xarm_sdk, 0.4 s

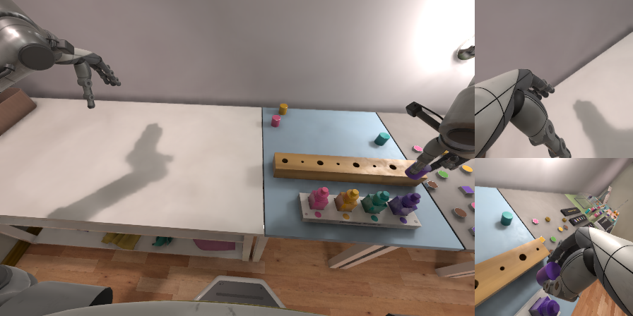R 458 -450 149, 1 0 -100, 42 -91 1, 27, tips 15 28 134, 25 71 135, 6 70 135, -11 45 61. L 608 440 235, 0 0 -100, -100 0 0, 104, tips 9 10 133, 25 -112 135, 6 -113 135, -11 -113 131. Base. Camera 131 6 538, 64 5 -77, 7 -100 0
right.set_servo_cartesian([458.2, -450.3, 149.5, 179.4, -0.7, 24.7])
right.set_gripper_position(219)
right.move_thumb(14.9, 27.8, 133.6)
right.move_index(25.3, 71.1, 135.2)
right.move_middle(5.7, 70.4, 134.9)
right.move_ring(-10.9, 45.2, 61.1)
left.set_servo_cartesian([608.0, 440.0, 234.7, 179.8, -0.1, -90.0])
left.set_gripper_position(850)
left.move_thumb(8.8, 9.9, 133.1)
left.move_index(24.9, -112.5, 134.8)
left.move_middle(6.5, -112.6, 135.3)
left.move_ring(-11.4, -113.2, 131.3)
base.move(0.0, 0.0, 0.0)

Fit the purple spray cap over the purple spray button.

right.set_servo_cartesian([400.0, -439.8, 150.9, 180.0, -0.2, 32.4])
right.set_gripper_position(99)
right.move_thumb(16.9, 60.9, 121.6)
right.move_index(23.3, 54.1, 129.7)
right.move_middle(5.7, 54.8, 128.2)
right.move_ring(-11.3, 45.5, 60.6)
left.set_servo_cartesian([608.1, 439.8, 234.8, 179.9, 0.0, -90.0])
base.move(0.0, -0.2, 0.0)
